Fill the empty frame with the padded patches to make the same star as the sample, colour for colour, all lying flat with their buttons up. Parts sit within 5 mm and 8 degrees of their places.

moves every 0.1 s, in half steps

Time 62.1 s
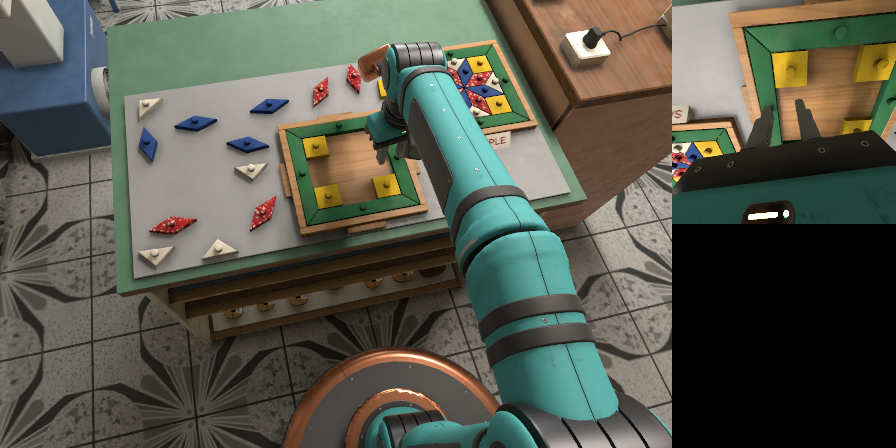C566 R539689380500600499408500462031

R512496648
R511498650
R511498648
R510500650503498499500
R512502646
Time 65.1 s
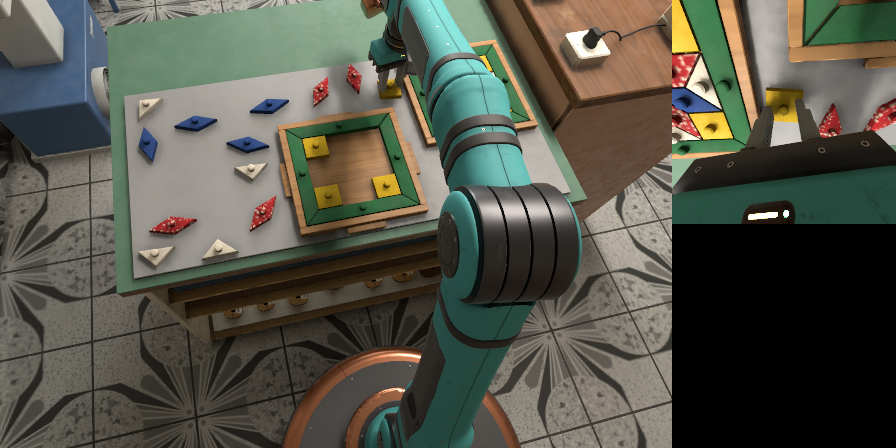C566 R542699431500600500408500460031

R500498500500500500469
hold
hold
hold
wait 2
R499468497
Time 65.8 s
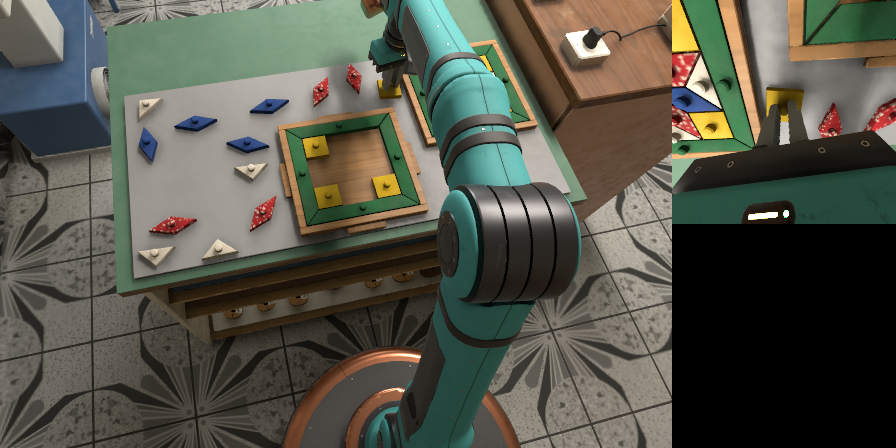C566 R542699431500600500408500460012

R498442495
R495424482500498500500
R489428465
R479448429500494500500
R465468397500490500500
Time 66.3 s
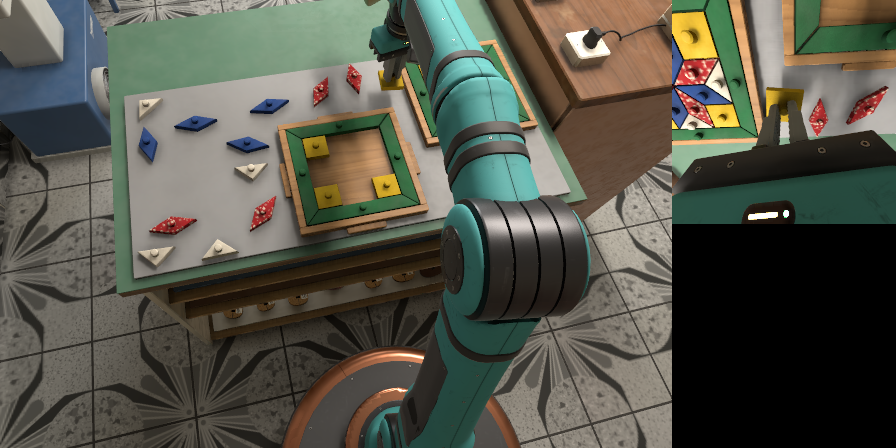C566 R541688427500600500409500459012

R458484371500488500500
R455498361500488500500
R460512375500488500500
R466522392498490499500
R476522423498492499500
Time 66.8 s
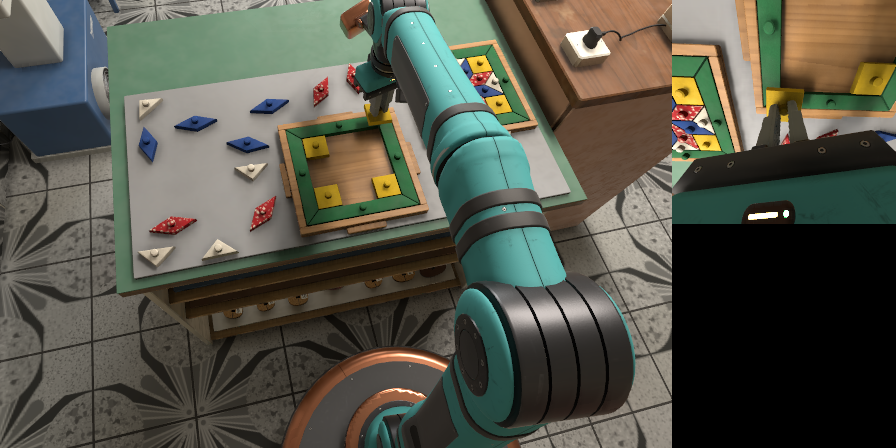C566 R533688402500600501413500451012

R484518447
R492510470
R497504485499498502500
hold
hold
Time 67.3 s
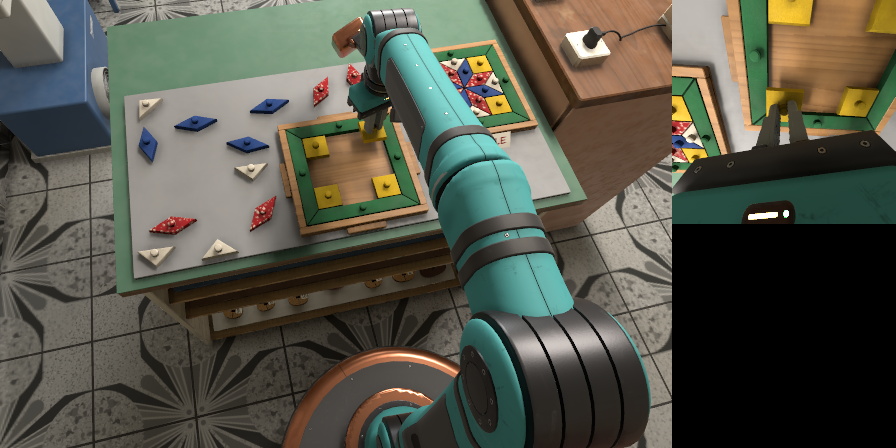C566 R531691395500600500414500449012

hold
R498510499
R498522499
R498532499
R501532498
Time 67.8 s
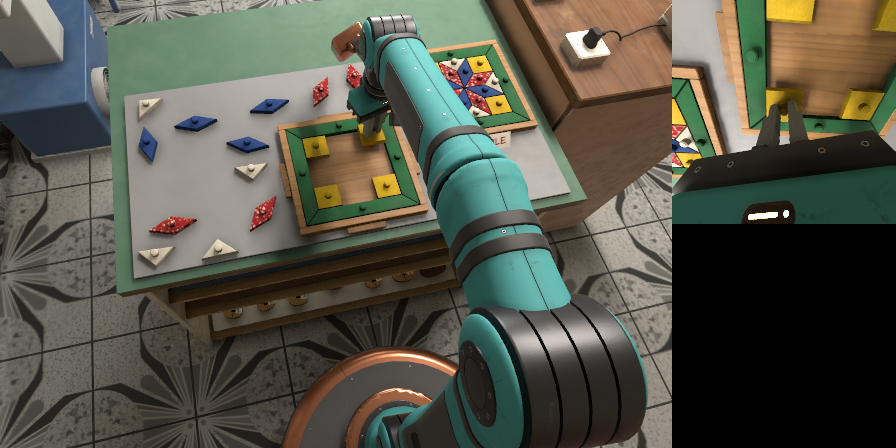C566 R530694395500600499414500449012

R501526498
R501518498
R501510498
R499504497
hold
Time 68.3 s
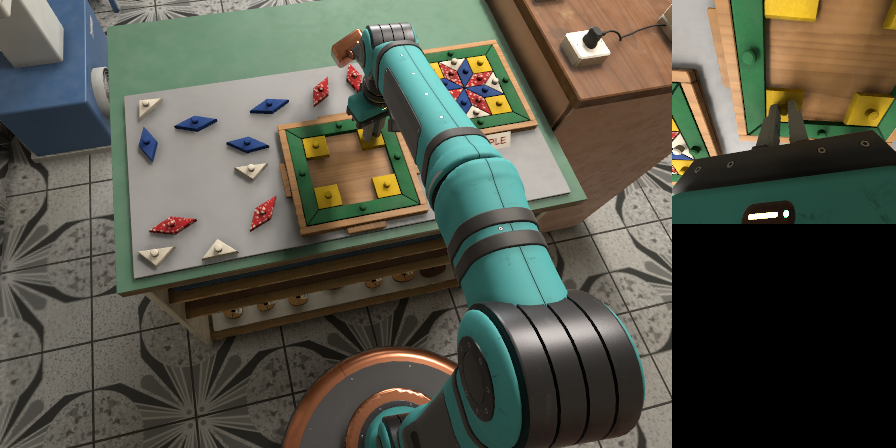C566 R530698395500600500414500449012

hold
R499500497500500500512
hold
hold
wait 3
R501474498
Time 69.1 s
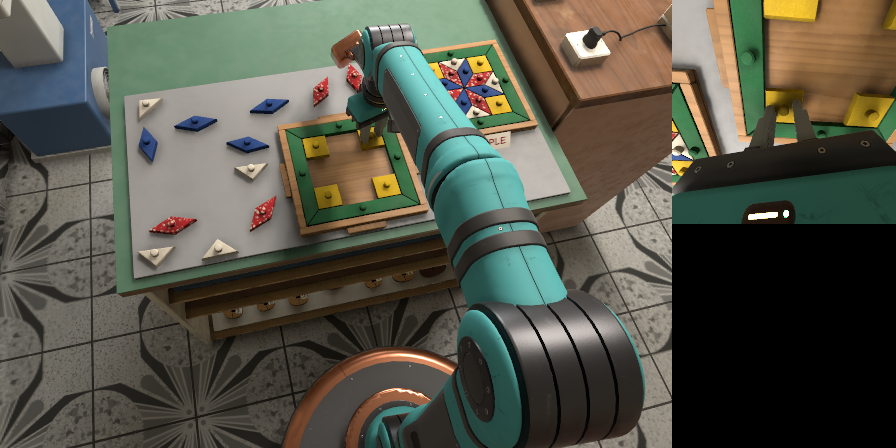C566 R530698395500600500414500449024

R498452496500500500507
R482444483
R462452463500502500500
R428470434500504500500
R402484411
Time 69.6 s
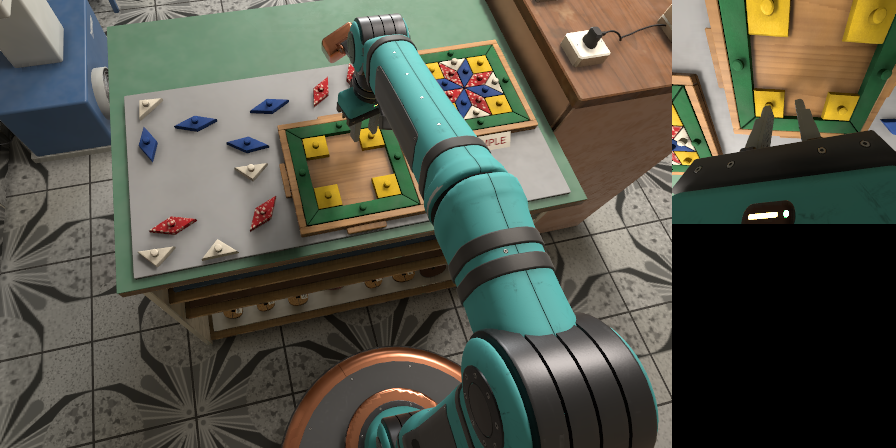C566 R523690389500600500413500450031

R383490394500506500500
R378494388500506500500
R376496386500506500500
R378498386499506502500
R378498385501506503500
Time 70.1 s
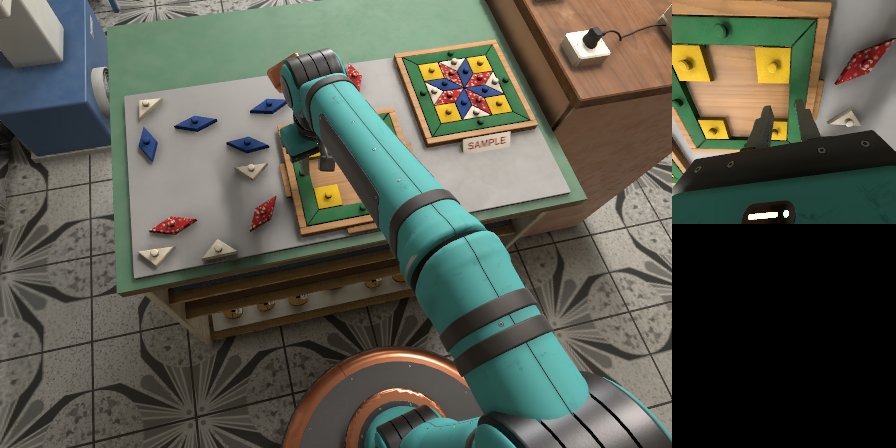C566 R499689367501600500412501453031

R377500386499506502500
R377498386499506502500
R376500387499506502500
R376500386499506502500
R378502386499506502500
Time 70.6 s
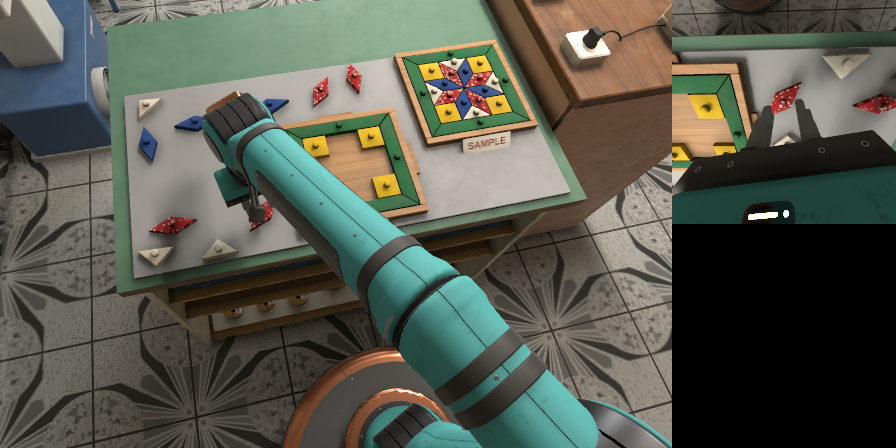C566 R474689345501600500410501457031

R389508398499506502500
R405514411
R431514435499504502500
R454512455
R476506476
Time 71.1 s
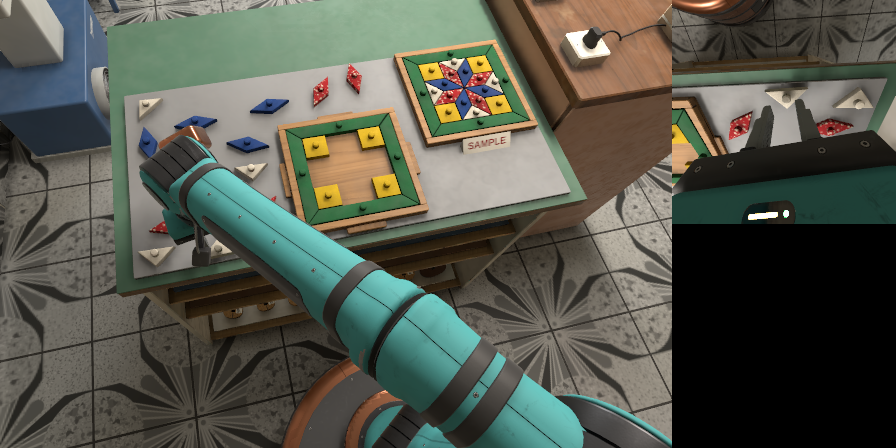C566 R459691330501600501409501459031

R490502489
hold
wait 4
R503498499
R504498500
hold
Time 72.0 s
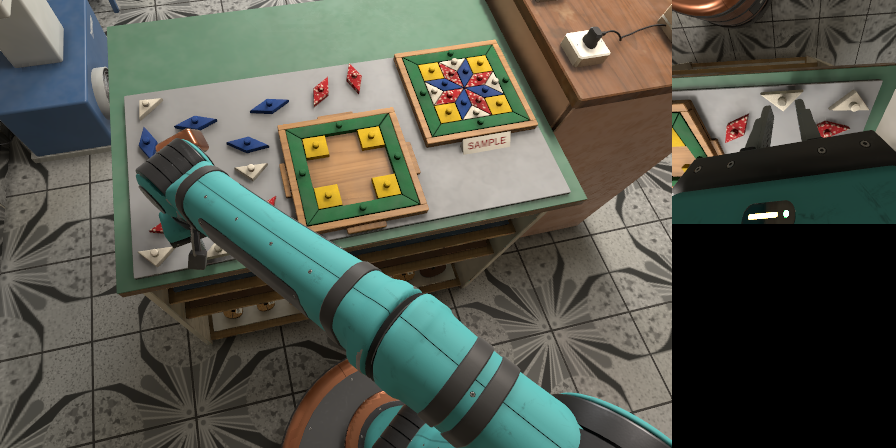C566 R457692329500600500408500460031

hold
hold
R504516500
R506532501
R505540502
R504532502
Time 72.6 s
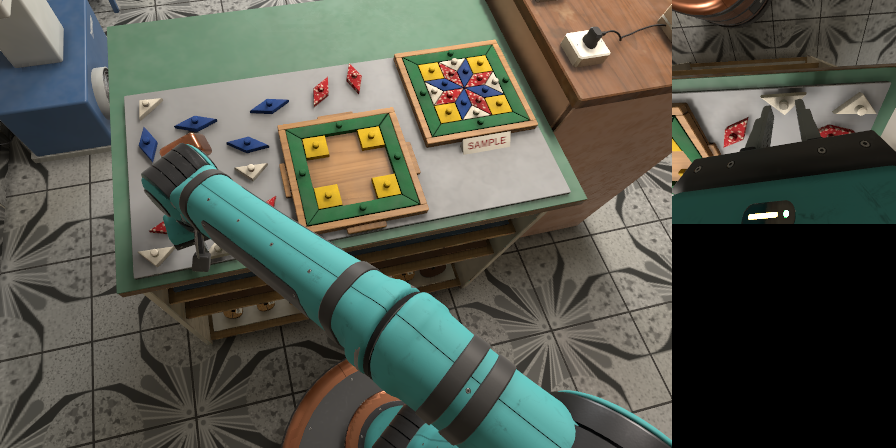C566 R458696330500600500408500460031

R503520499
R503510499
hold
hold
R501498498500500500469
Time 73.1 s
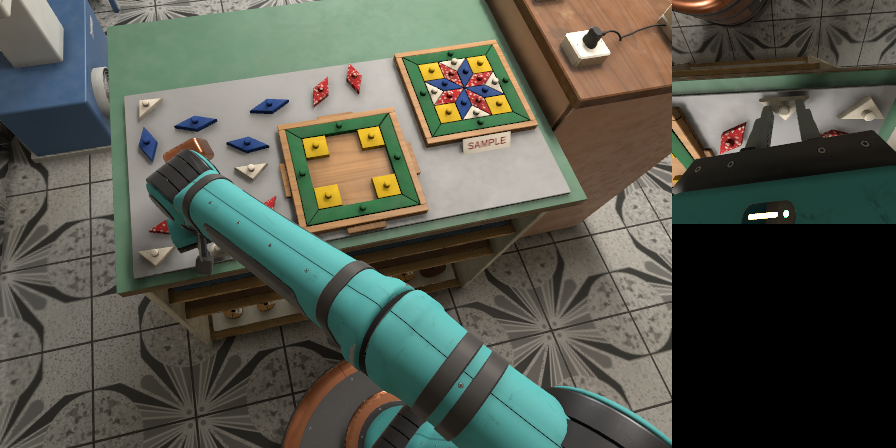C566 R458699330500600500408500460031

hold
hold
hold
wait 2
R503468499
R504442500
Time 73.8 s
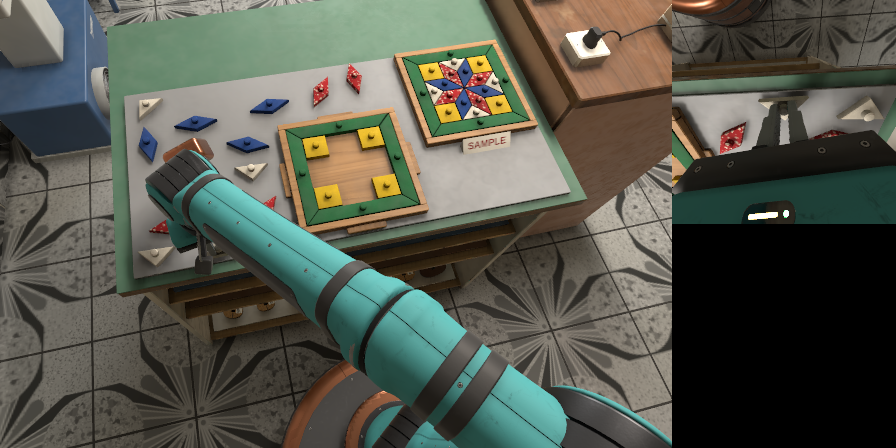C566 R458699330500600500408500460012

R519424506
R543428517
R582448536
R619466553500502500500
R647484563
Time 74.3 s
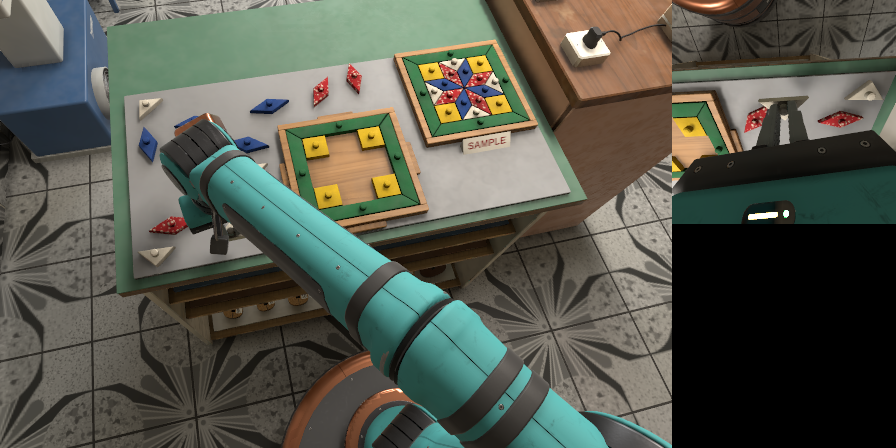C566 R468687334500600500408500460012

R658490568
R662496568
R661496570
R662502570
R660506569501502498500
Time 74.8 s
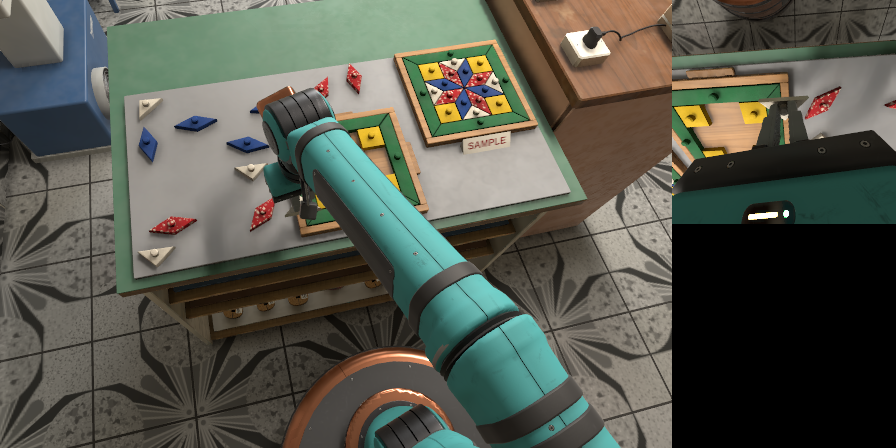C566 R499686348499600499408499461012

R643516562
R623524553
R590526538
R561520526
R534512512
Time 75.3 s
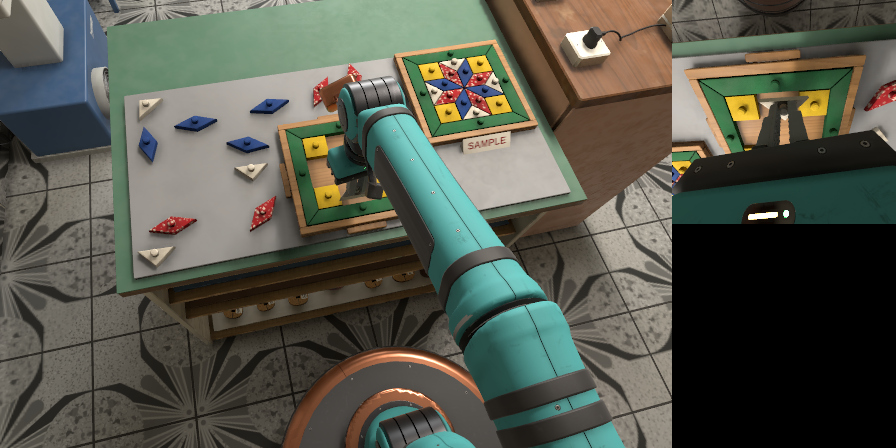C566 R522690359499600499408499462012

hold
hold
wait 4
R498498499
hold
hold
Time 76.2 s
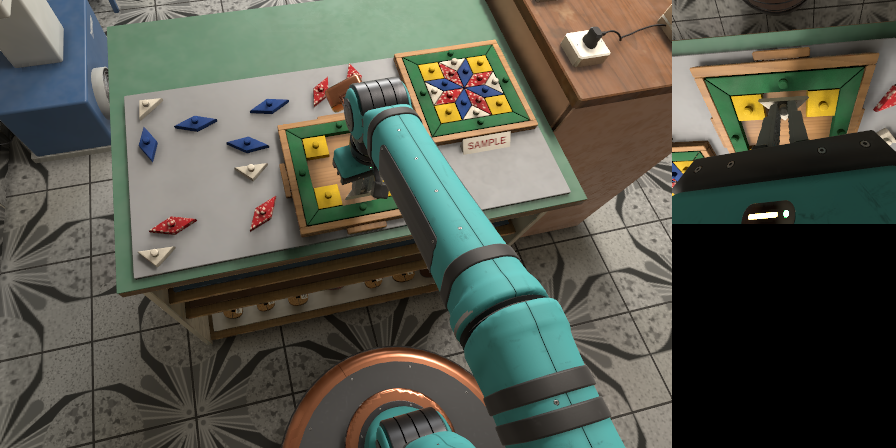C566 R524691359500600500408500461012

R499498497
hold
hold
R501512498
R501524498
R501532498
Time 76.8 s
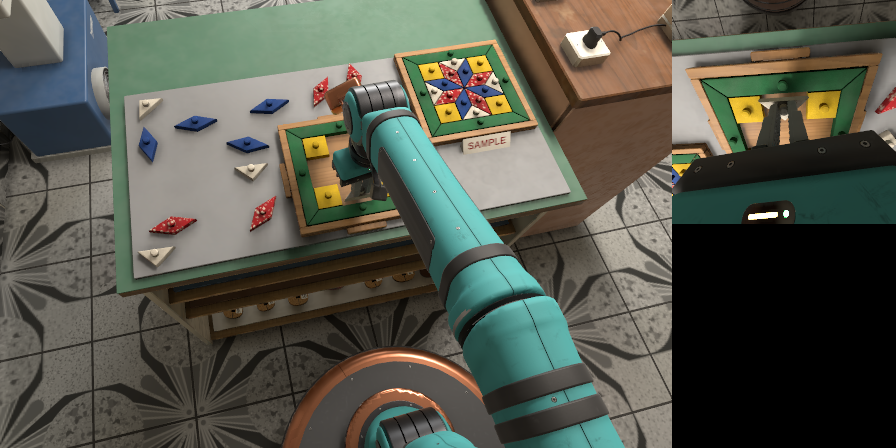C566 R524693359500600500408500461012

R501532498
R501526498
R501520498
hold
hold
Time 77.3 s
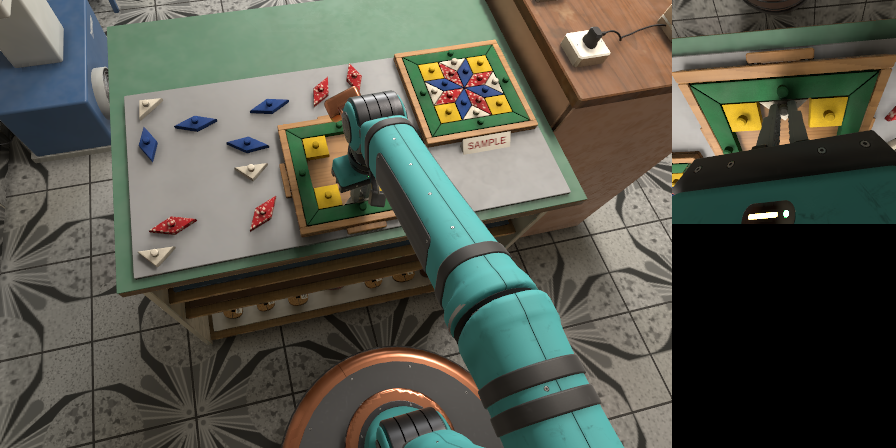C566 R524698359500600500408500461012

hold
R499500497500500500512
hold
hold
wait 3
R501474498
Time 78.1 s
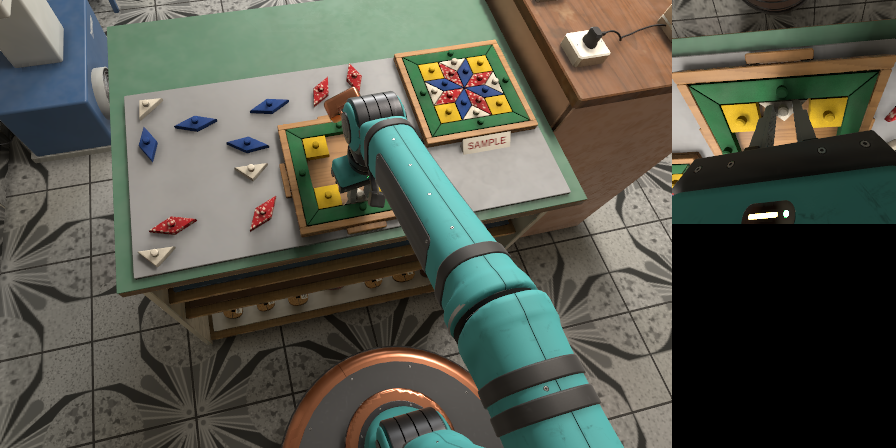C566 R524698359500600500408500461024

R496454498500502500507
R478444491502504501500
R449454481500508500500
R408470466500516500500
R373484456500524500500
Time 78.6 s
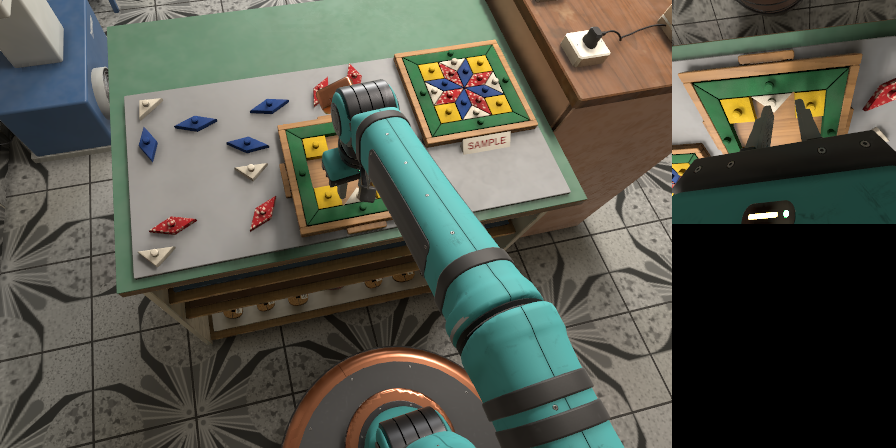C566 R517690357500600500406500465031

R351494448500530500500
R342496443500532500500
R340498441500534500500
R339498443500534502500
R338498443500534502500
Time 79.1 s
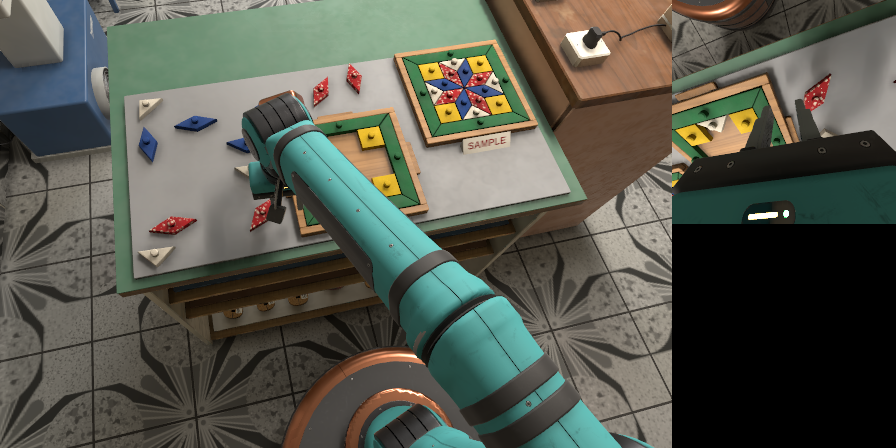C566 R487689347501600500401501486031

R338498443500534502500
R339498441500534502500
R340498441500534502500
R340500443500534502500
R341502444498532502500
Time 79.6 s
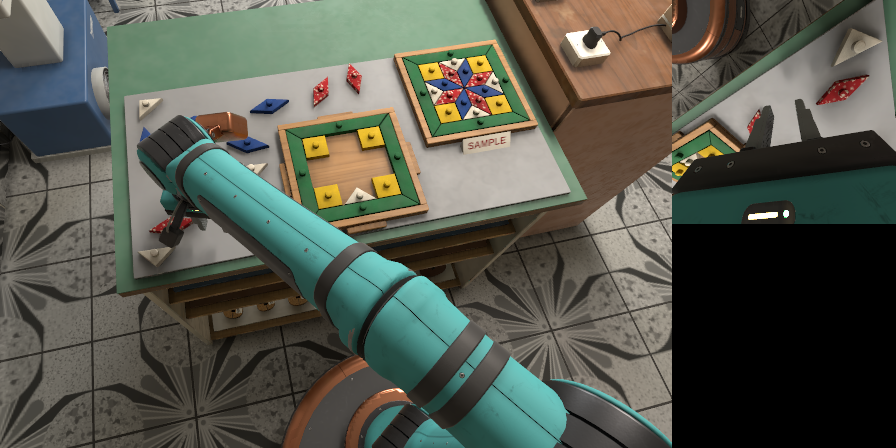C566 R458689336501600501400501508031

R356508448498530502500
R376514456498526502500
R410516466500520502500
R439512477500514502500
R468508488
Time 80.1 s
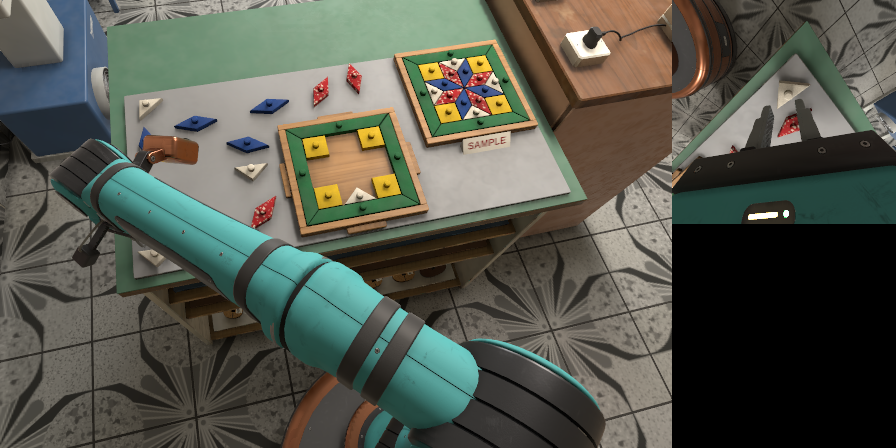C566 R431692327501600500404501527031

hold
hold
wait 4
R504496499
hold
hold
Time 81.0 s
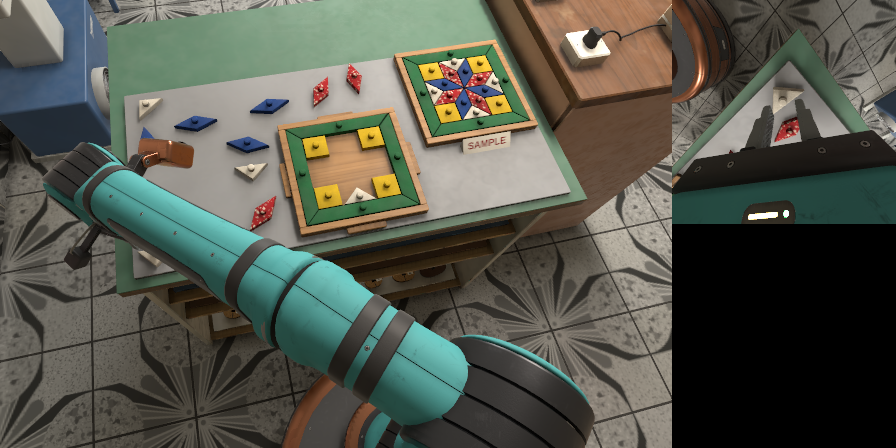C566 R429692327500600500404500528031

R504496499
hold
hold
R504516499
R504532499
R504540499
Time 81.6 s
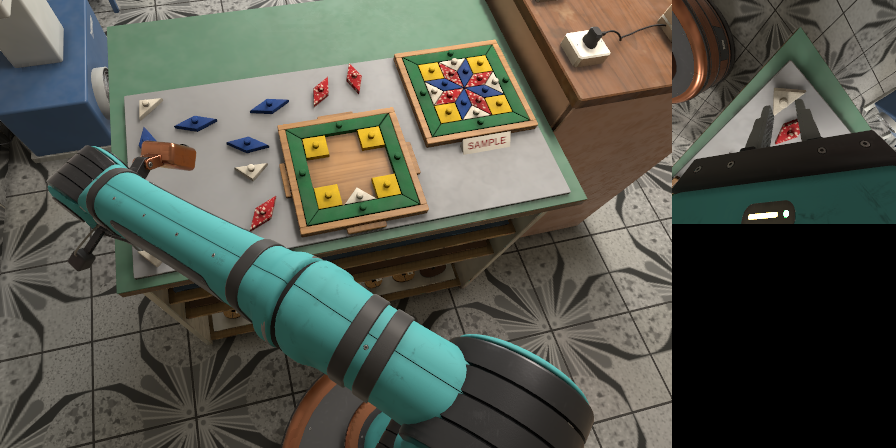C566 R429695327500600500404500528031

R502534499
R501520498
hold
R501502498
hold
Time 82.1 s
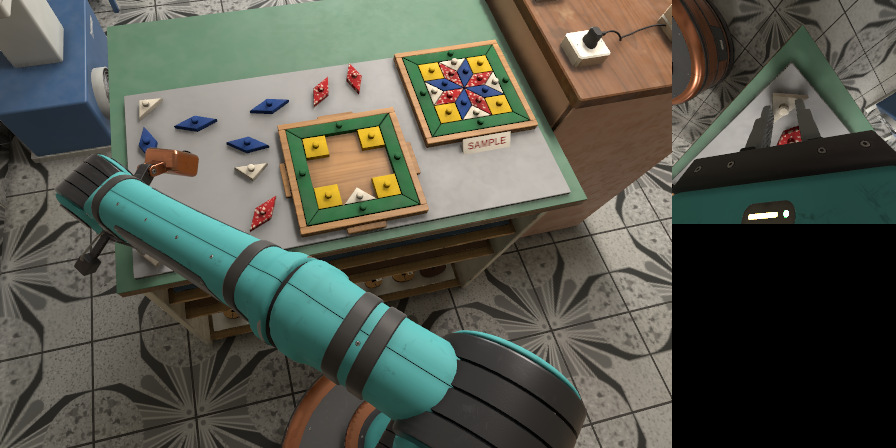C566 R429699327500600500404500528031

R502498499500500500469
hold
hold
hold
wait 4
R502468499
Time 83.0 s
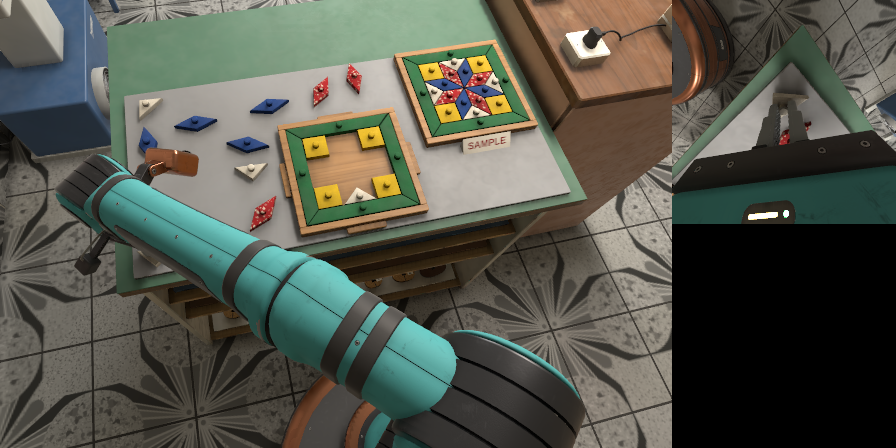C566 R429699327500600500404500528012

R504440501
R515424510
R534428523
R567450551
R599466575500498500500
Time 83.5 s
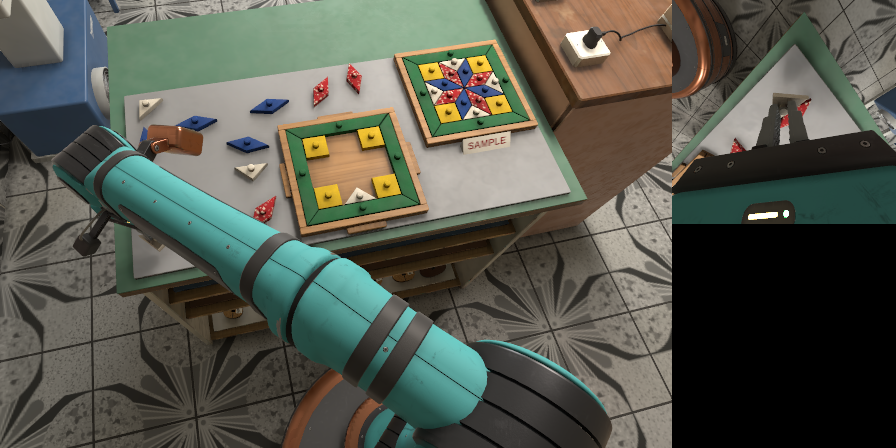C566 R435687332500600500404500528012

R623482593
R631490600500498500500
R633494602
R635496604502498499500
R634498604
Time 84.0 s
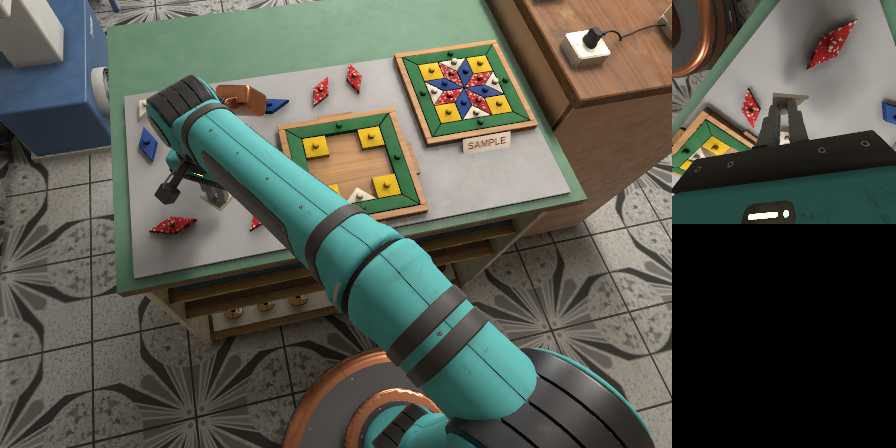C566 R461685352499600499404499527012

R634498604
R634498605501498498500
R634498605501496498500
R634500605
R635500603
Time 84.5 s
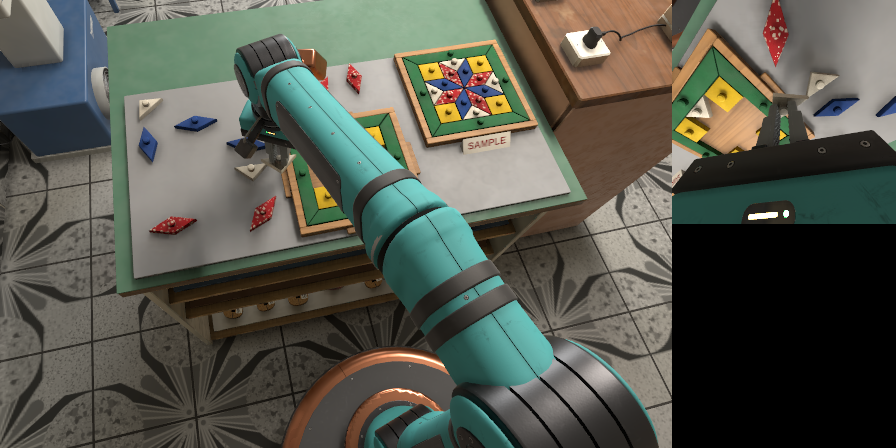C566 R487685373500600499403500525012

R634502604502498500500
R631504601
R618516592
R600524578501498498500
R573526556
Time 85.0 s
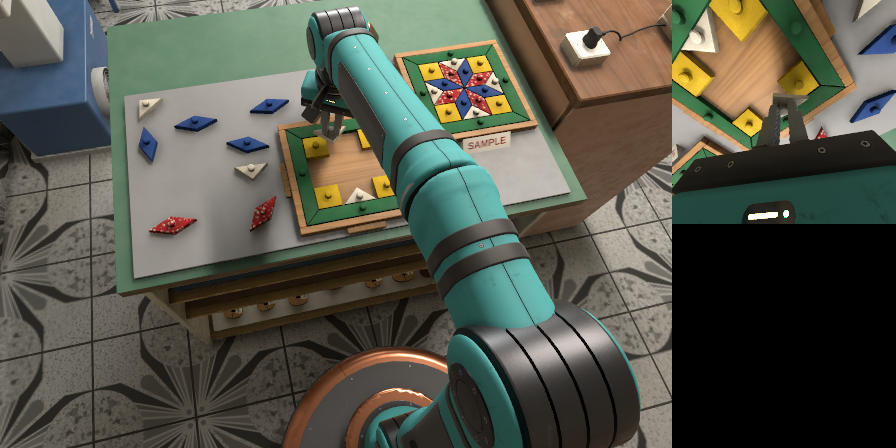C566 R511688392499600500403499524012

R550522537
R527512520
hold
hold
hold
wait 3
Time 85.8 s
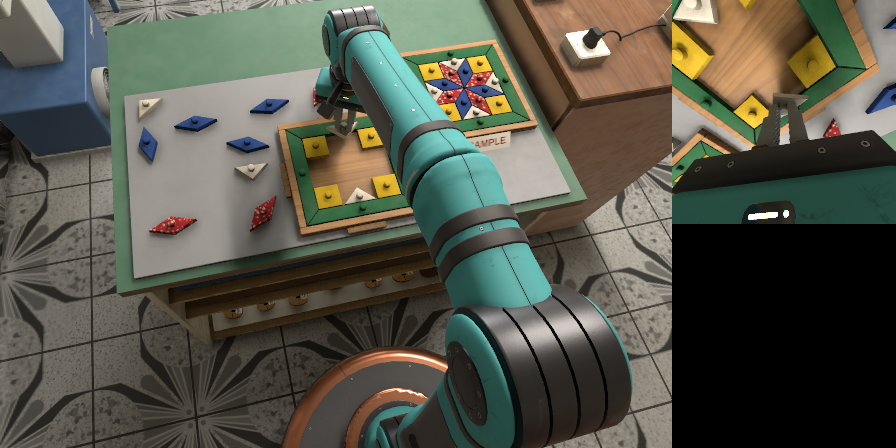C566 R515690395500600500403500524012

R499498496
hold
hold
R498510499
R497524497500498500500
R497532497
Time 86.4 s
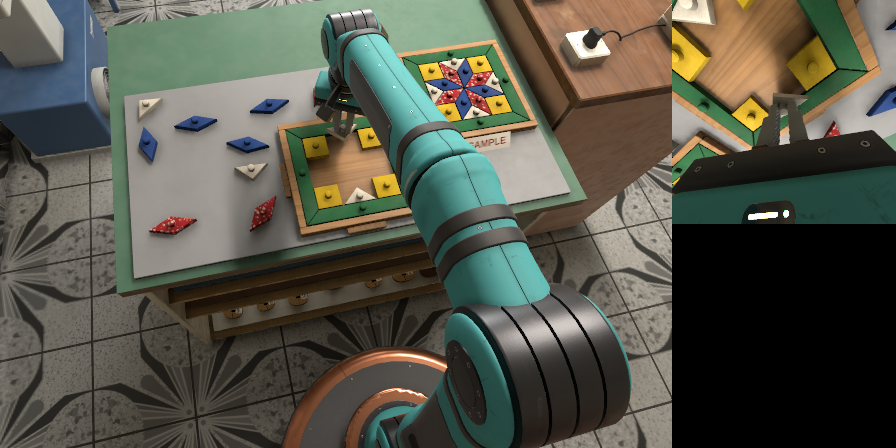C566 R515693395500600500403500523012

R499532496
R500526498
R501520498
hold
R501504498
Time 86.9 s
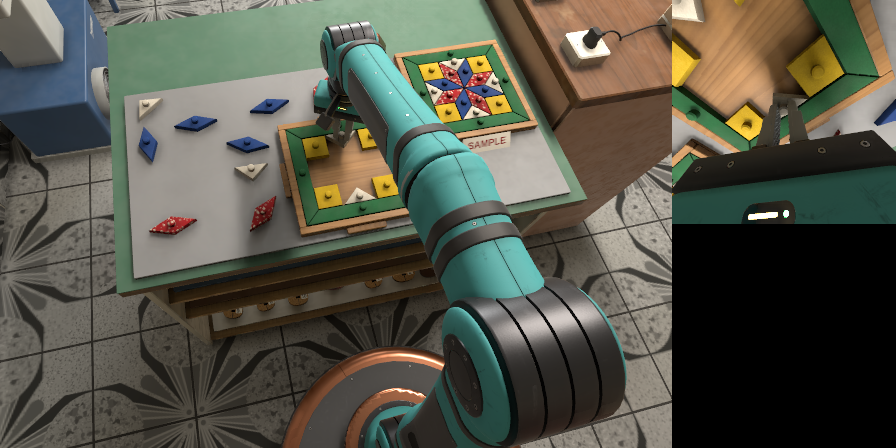C566 R515698395500600500403500523012

hold
hold
R500500500500500500512
hold
hold
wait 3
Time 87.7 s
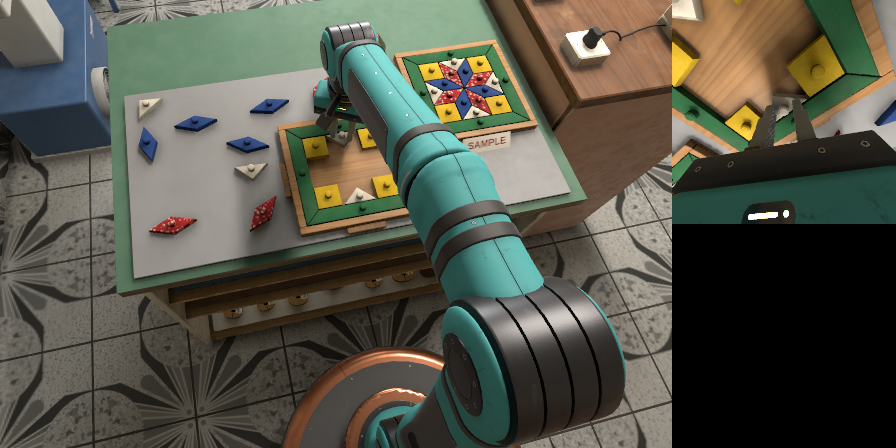C566 R515698395500600500403500523024

R502474498
R497452497500498500507
R481444488500492502500
R458454479500484500500
R424472463500466500500
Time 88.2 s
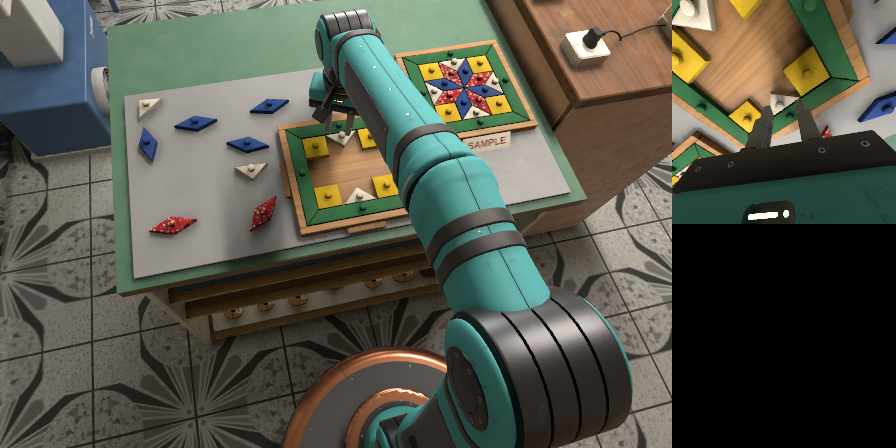C566 R511690393500600500402500518031

R397484451500450500500
R378492441500438500500
R371494437500432502500
R369498438500432502500
R370502437500432502500
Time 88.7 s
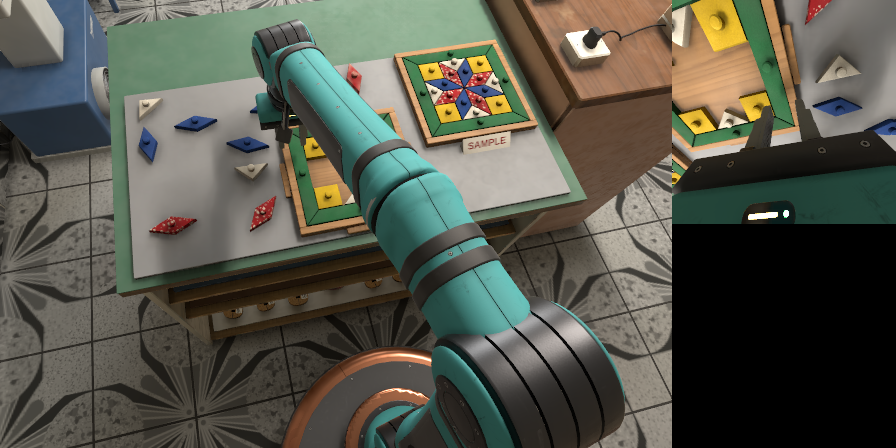C566 R487689382500600500403501475031

R383508443500438502500
R400514452499446502500
R427512463499460502500
R450510475499474502500
R473504487499486502500
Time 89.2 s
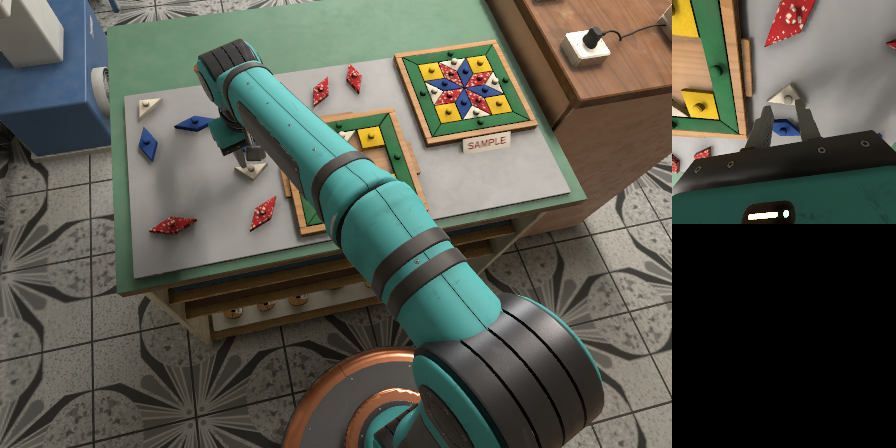C566 R470692374500600500416501446031

hold
hold
R501498498
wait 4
R504498498
hold
hold
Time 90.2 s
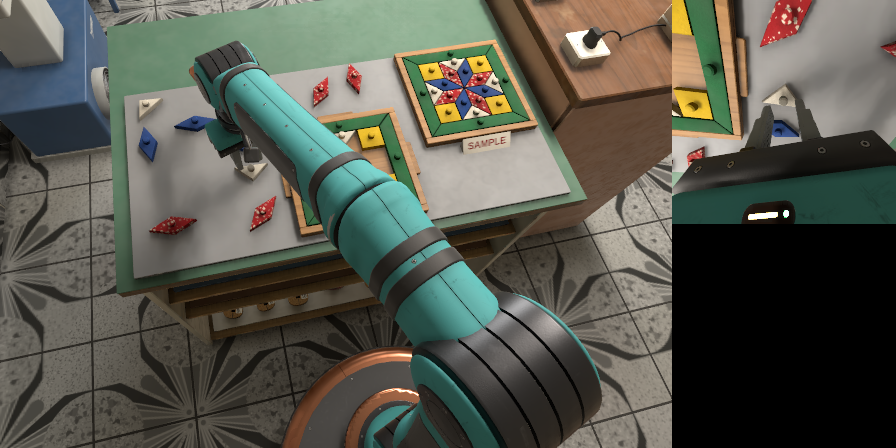C566 R469692374500600500417500445031

R503514499
R504532501
R504540501
R503534499
R501520498
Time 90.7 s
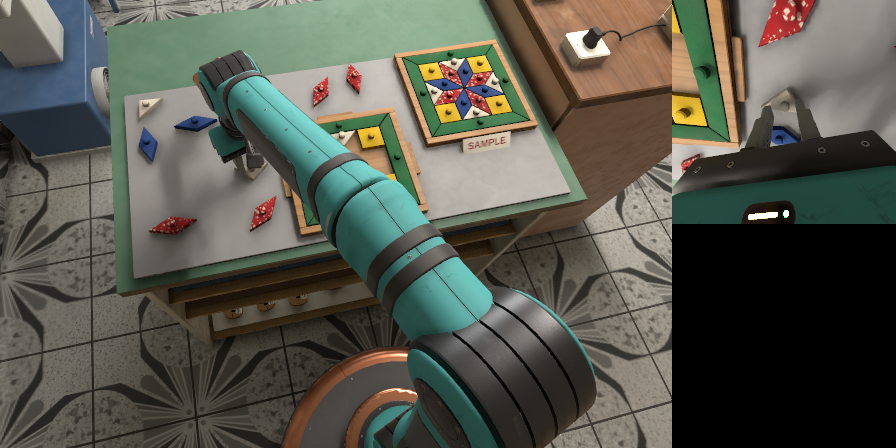C566 R469698374500600500417500445031

hold
R501502498
hold
R503498499500500500469
hold
